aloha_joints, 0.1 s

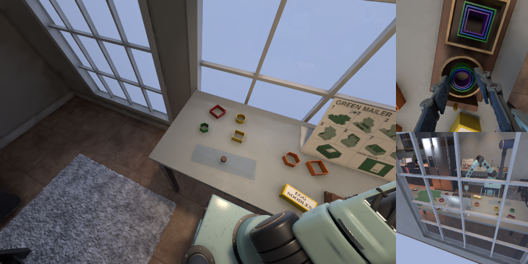R joints 41 39 -15 111 18 33 -6, 308 -363 60, 0 1 -100, -89 -46 -1, 48. Torso joints 385. Base. Camera -14 165 710, 52 24 -82, 41 -91 0
[0.714, 0.684, -0.258, 1.930, 0.319, 0.578, -0.098, 0.35, 0.385, 0.000, 0.000, 0.000]

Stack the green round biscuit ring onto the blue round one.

[0.715, 0.686, -0.258, 1.926, 0.319, 0.580, -0.098, 0.54, 0.385, 0.000, 0.000, 0.000]
